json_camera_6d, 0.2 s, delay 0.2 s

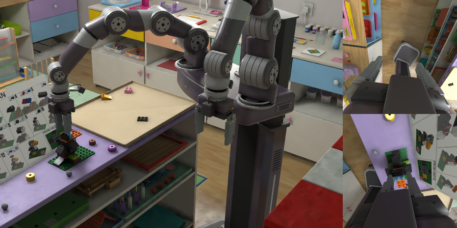R -403 51 1812, -1 89 46, -79 -29 54, 38. L 126 60 1432, -1 89 46, -76 -30 57, 94. Base. Camera 1777, 1 -89 -45
{"right": {"position": [-0.403, 0.051, 1.812], "rotation": [-0.618, 0.358, -0.700, -0.786, -0.293, 0.544], "gripper": 0.038}, "left": {"position": [0.126, 0.060, 1.432], "rotation": [-0.647, 0.342, -0.682, -0.763, -0.301, 0.572], "gripper": 0.094}, "base": [0.000, 0.000, 0.000]}

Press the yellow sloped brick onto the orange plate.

{"right": {"position": [-0.389, 0.010, 1.889], "rotation": [-0.710, 0.324, -0.626, -0.704, -0.331, 0.628], "gripper": 0.046}, "left": {"position": [0.126, 0.060, 1.433], "rotation": [-0.647, 0.340, -0.683, -0.763, -0.301, 0.572], "gripper": 0.094}, "base": [0.000, 0.000, 0.000]}
